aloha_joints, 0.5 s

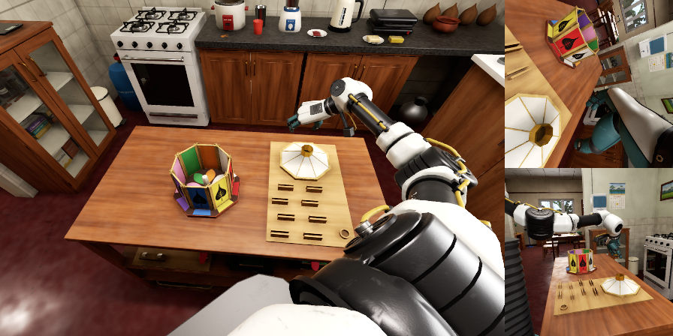R joints 11 64 77 92 -60 -83, 473 -575 998, 38 -24 -89, 56 83 2, 68, tips 15 5 124, 24 88 126, 6 88 125, -10 41 66, -22 39 60. Torso joints 444. Base. Head -35 50. Camera 54 -51 1542, 52 -37 -77, -58 -82 0
[0.190, 1.114, 1.346, 1.608, -1.040, -1.455, 0.71, 0.015, 0.005, 0.124, 0.024, 0.088, 0.126, 0.006, 0.088, 0.125, -0.010, 0.041, 0.066, -0.022, 0.039, 0.060, 0.444, 0.000, 0.000, 0.000, -0.615, 0.874]

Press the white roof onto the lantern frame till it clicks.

[0.214, 1.018, 1.166, 1.531, -1.012, -1.538, 0.71, 0.015, 0.006, 0.124, 0.024, 0.087, 0.125, 0.006, 0.088, 0.125, -0.010, 0.041, 0.066, -0.021, 0.039, 0.060, 0.444, 0.000, 0.000, 0.000, -0.615, 0.874]
